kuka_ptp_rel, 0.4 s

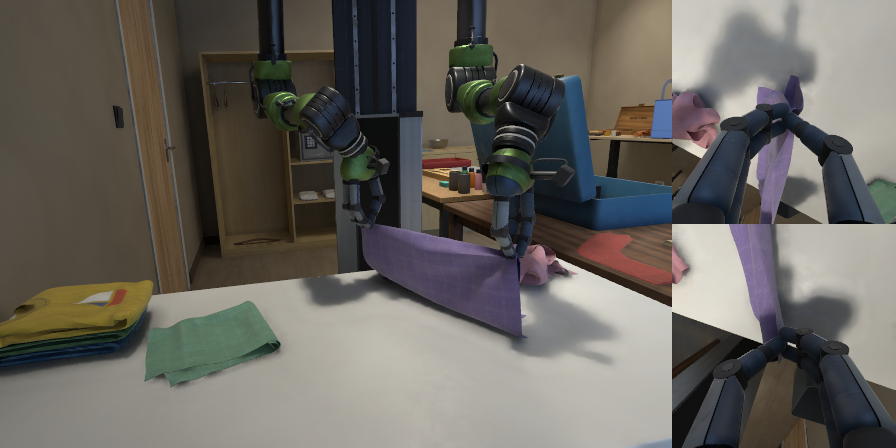R joints -30 -16 105 43 -95 77, 267 -13 944, 0 9 -100, 69 -72 -6, 0, tips 0 -7 145, 12 3 146, -12 3 146. L joints 5 -7 98 25 -65 130, 460 223 944, -4 8 -100, 77 -63 -8, 0, tips 0 6 146, 12 -3 147, -12 -4 147. Torso joints 838. Base. Camera 1127 37 1149, -96 -13 -24, -12 99 -4

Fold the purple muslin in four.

R: PTP_REL {A1 10.79, A2 5.87, A3 -11.62, A4 2.08, A5 -6.60, A6 -10.89}
L: PTP_REL {A1 -6.26, A2 8.65, A3 -13.52, A4 -6.15, A5 2.01, A6 6.81}
L: GRIP(0.5)
